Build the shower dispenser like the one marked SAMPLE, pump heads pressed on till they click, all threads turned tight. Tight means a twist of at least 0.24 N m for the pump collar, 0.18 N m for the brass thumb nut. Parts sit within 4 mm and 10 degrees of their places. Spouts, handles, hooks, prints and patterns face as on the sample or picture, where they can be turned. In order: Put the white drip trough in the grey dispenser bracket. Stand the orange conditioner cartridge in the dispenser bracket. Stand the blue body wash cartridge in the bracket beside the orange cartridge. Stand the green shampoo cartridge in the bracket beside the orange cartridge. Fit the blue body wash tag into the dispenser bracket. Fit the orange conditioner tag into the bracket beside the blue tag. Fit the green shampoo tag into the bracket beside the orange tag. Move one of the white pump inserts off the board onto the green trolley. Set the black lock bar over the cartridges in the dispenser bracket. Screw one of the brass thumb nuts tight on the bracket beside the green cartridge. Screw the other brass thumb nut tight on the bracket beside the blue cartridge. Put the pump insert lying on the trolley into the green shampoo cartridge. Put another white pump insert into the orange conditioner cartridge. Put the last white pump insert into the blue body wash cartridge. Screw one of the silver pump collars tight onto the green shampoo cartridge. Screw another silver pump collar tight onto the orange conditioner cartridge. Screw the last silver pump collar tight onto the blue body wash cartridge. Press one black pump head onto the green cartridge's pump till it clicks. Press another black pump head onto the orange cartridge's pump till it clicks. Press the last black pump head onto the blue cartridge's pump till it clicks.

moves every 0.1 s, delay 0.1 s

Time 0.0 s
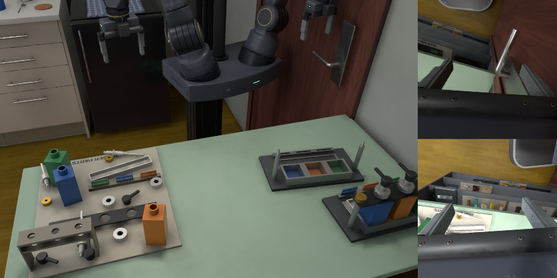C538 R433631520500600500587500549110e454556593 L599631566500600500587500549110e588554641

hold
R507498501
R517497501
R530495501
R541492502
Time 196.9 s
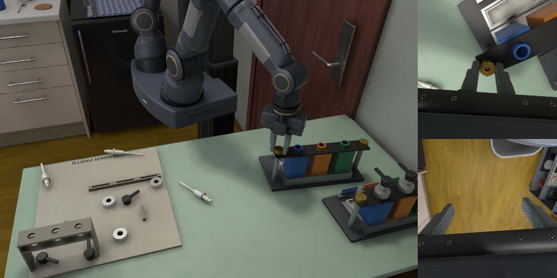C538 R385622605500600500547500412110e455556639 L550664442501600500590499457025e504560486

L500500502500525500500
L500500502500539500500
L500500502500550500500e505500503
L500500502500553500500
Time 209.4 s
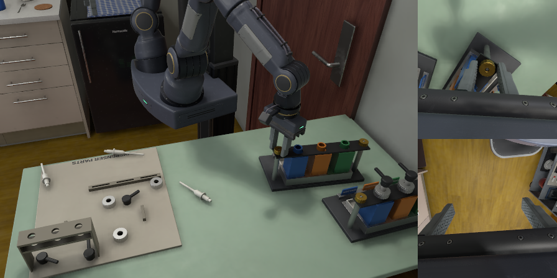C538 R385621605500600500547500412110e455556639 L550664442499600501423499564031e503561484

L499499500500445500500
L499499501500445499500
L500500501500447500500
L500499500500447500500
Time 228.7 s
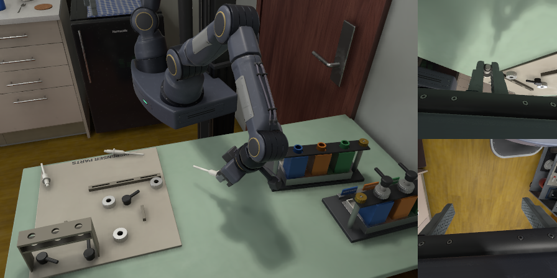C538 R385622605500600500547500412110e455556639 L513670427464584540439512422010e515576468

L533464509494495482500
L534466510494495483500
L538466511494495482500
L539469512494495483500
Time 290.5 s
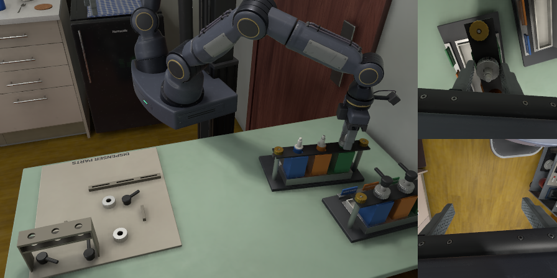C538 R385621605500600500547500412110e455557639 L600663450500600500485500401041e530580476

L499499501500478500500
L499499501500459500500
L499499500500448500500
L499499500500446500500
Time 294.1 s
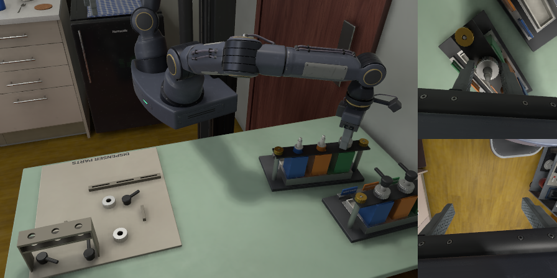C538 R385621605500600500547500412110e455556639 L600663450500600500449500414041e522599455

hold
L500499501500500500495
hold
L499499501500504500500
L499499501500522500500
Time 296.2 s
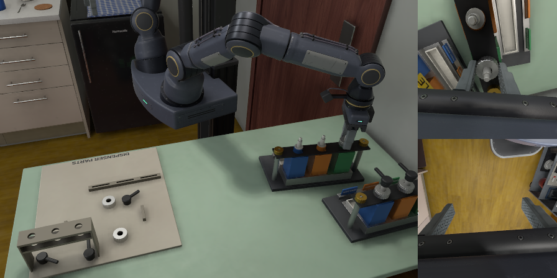C538 R385622605500600500547500412110e455556639 L599663450500600500535501594035e525587465

L499500501500554499500e501496504
L500500501501555499500
L500500501501556499500
L500500501501554500500
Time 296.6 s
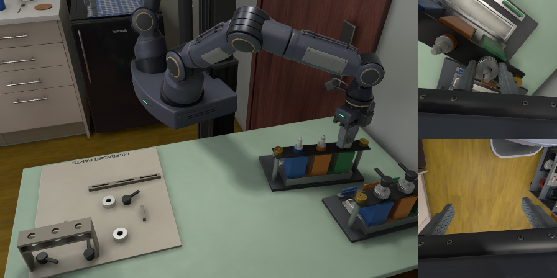C538 R385622605500600500547500412110e455557639 L599663450500600500591500541035e526585467

L500500501500554499500
L500500501500553499500
L500500501500555499500
L500500501500555499500
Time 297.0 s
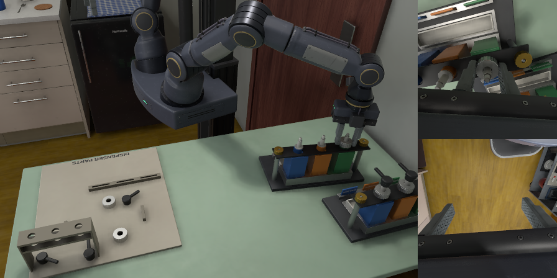C538 R385622605500600500547500412110e455557639 L599663450499600500594501465035e527583471

L500500501500552499500
L500500501500540499500
L500500501500526500500
L500500501500519500500
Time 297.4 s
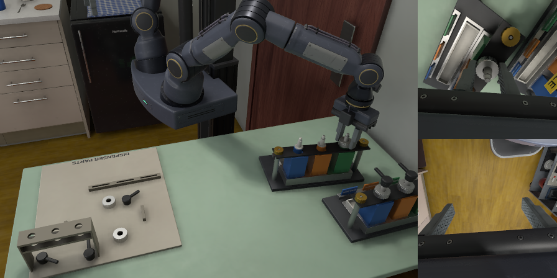C538 R385622605500600500547500412110e455557639 L599663450500600500554500416035e529582473

L500500501500518500500
L499500501500518499500
L499500501500521499500
L500500501500532500500
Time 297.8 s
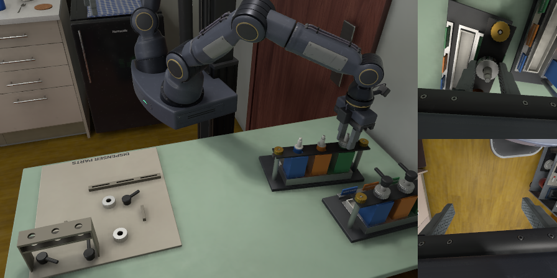C538 R385621605500600500547500412110e455557639 L599663450500600500528500404035e529581474

L500500501500541500500
L500500501500531500500
hold
hold
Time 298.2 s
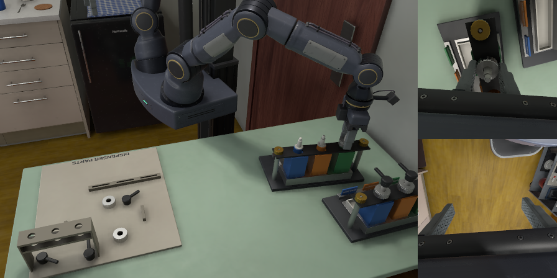C538 R385622605500600500547500412110e455557639 L600663450500600500486500401035e530580476

hold
L499500500500500499510
L499500500500501499507
hold
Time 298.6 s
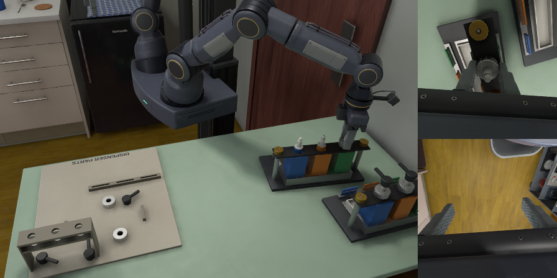C538 R385621605500600500547500412110e455557639 L599664450500600500484500401035e530580476

L500500501500500500500
hold
hold
L499499500500488500500
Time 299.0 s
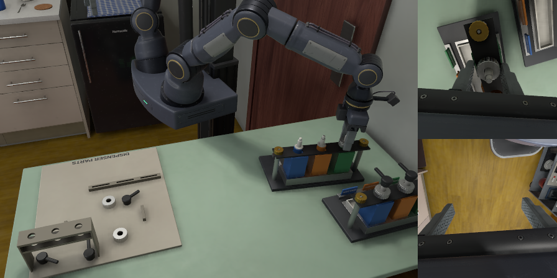C538 R385621605500600500547500412110e455557639 L600664450500600500484500401042e530580476

L499499500500467500500
L499499500500452500500
L499499501500447500500e495505490
L499499500500446500500
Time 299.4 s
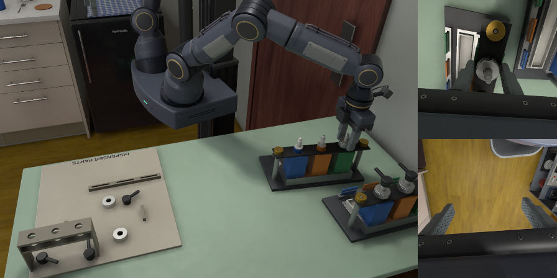C538 R385621605500600500547500412110e455557639 L600664450500600500542500409042e528582473

L499499500500446500500
L499499501500446500500
L499499501500445500500
L499499501500446500500
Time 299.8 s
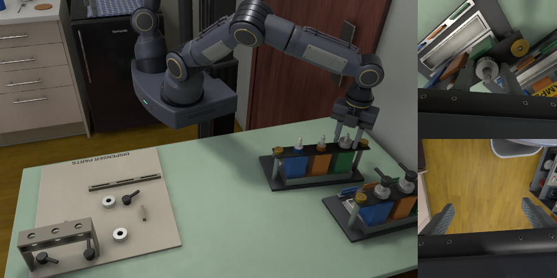C538 R385621605500600500547500412110e455557639 L599664450500600500594500465042e527583470

L499499500499445500500
L500499501499447500500
L500499501500445500500
L499499501500445500500
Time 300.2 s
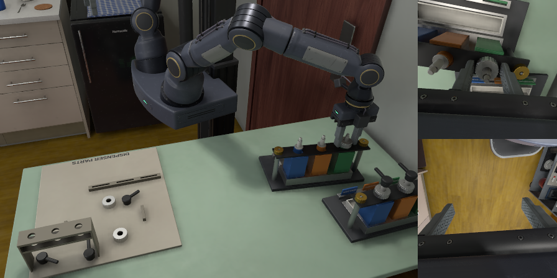C538 R385621605500600500547500412110e455557639 L600664450500600500590500543042e526585467

L499500500500446500500
L499499501500446500500
L499499500500446500500e496508491
L499499501500445500500
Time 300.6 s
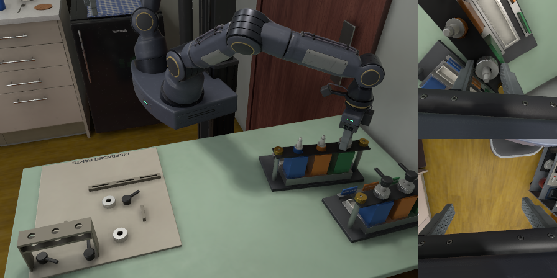C538 R385621605500600500547500412110e455557639 L600664450500600500533500594042e524588464

L499500500500446500500
L500499501499447500500
L500499501499445499500
L499499501500445500500
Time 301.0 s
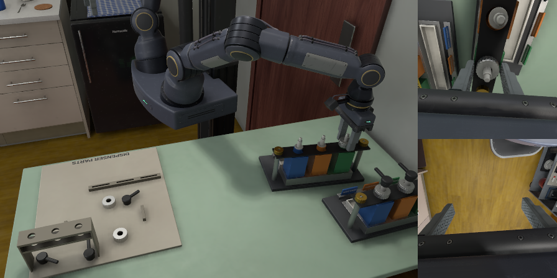C538 R385621605500600500547500412110e455557639 L600664450501600500457501590042e523590461

L499499500500446500500
L499499500500446500500e497509492
L499499501500446500500
L499499501500445500500
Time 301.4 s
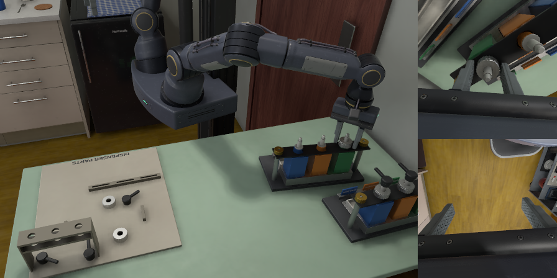C538 R385621605500600500547500412110e455557639 L599664450500600500406500534042e522594458

L500499501499445499500
L500499501499446499500
L499500501500446500500e499510493
L499499501500446500500
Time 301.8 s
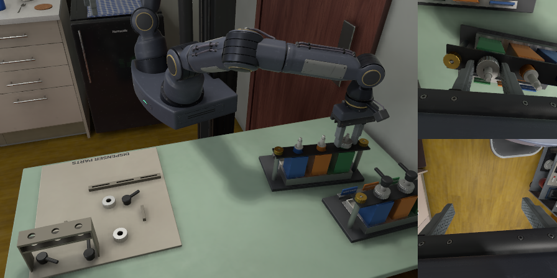C538 R385621605500600500547500412110e455557639 L600664450500600500410500457042e522597456

L499499501500446500500
L499499501499458500500
L499499500500479500500
L499499501500494500500
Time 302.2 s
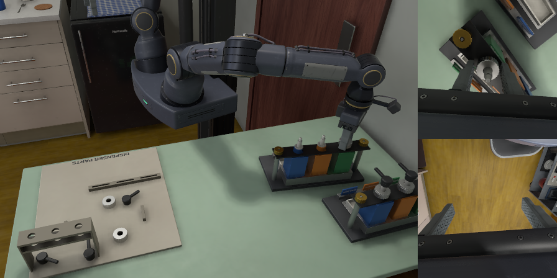C538 R385621605500600500547500412110e455556639 L599664450500600500448500415042e522599455

hold
L500499501500500500490
hold
hold
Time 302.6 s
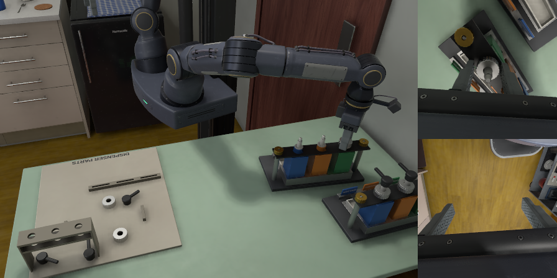C538 R385621605500600500547500412110e455556639 L600664450500600501449500414042e522599455

hold
hold
hold
L499499501500512500495
L499499501500533500500e499497502
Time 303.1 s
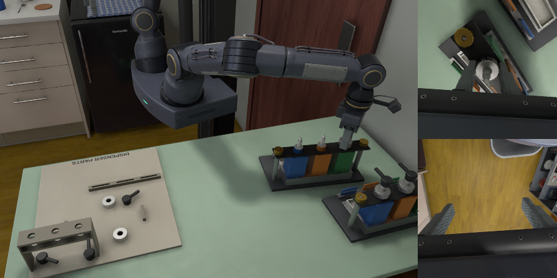C538 R385621605500600500547500412110e455556639 L600664450500600501443501418035e522599455

L499499501500548500500
L499499501500554500500
L499499501500554500500
L500499502500553500500e502494504
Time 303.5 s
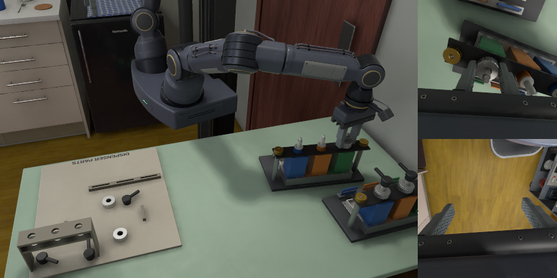C538 R385621605500600500547500412110e455557639 L599664450501600500405501467035e522597456

L500499502500554501500
L500499501501554500500
L499499501501555500500
L499499501500555500500
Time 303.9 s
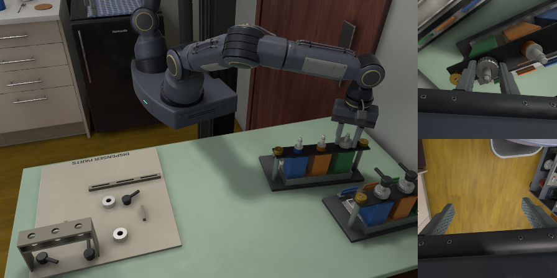C538 R385622605500600500547500412110e455557639 L599664450501600500415500552035e523593459

L499499501500555500500
L500499501500555500500
L500499501501555500500e503496505
L500499501501554500500
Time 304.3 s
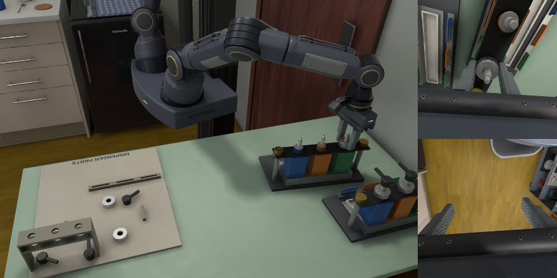C538 R385622605500600500547500412110e455557639 L599664450500600499477501597035e524590462

L499499501501554500500
L500499502501555500500
L500499502501554499500
L500499502500555499500
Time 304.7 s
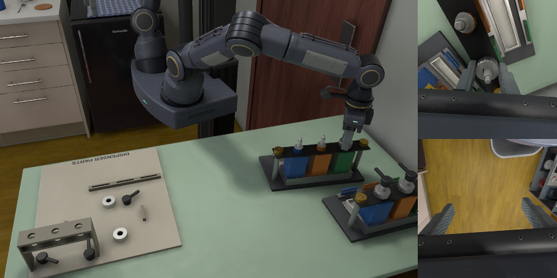C538 R385621605500600500547500412110e455557639 L599664450500600499544501590035e525588464

L500499502501555499500
L500499501501554499500
L499499501500492500500
hold
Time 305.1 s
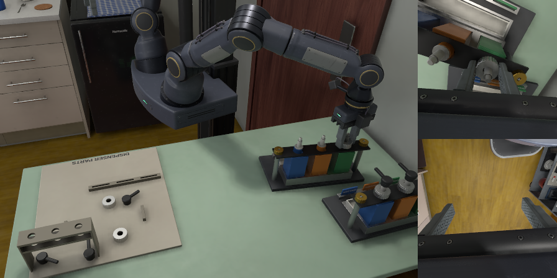C538 R385621605500600500547500412110e455557639 L599664450500600499586501551034e526585467

hold
hold
hold
L499499500499500500490
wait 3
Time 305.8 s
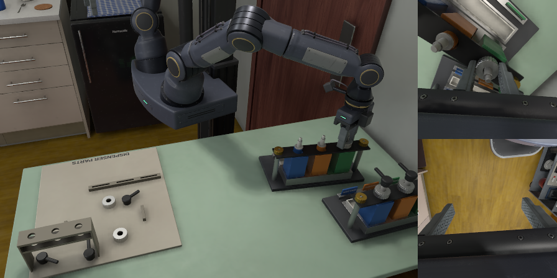C538 R385621605500600500547500412110e455557639 L599664450500600499576501565034e525585467

hold
hold
L499499500500501500500
L499499500500509500500
L499499501499515500500
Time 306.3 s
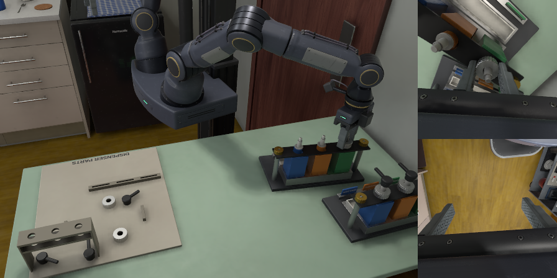C538 R385621605500600500547500412110e455557639 L599664450500600500577500564034e525586467

L500499501499512500500
hold
hold
hold
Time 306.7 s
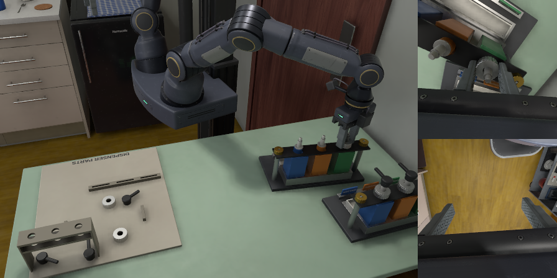C538 R385621605500600500547500412110e455557639 L599664450500600499585501553034e526585467

L499499500499510500500
L499499500499517500500
L499499500500514500500
hold
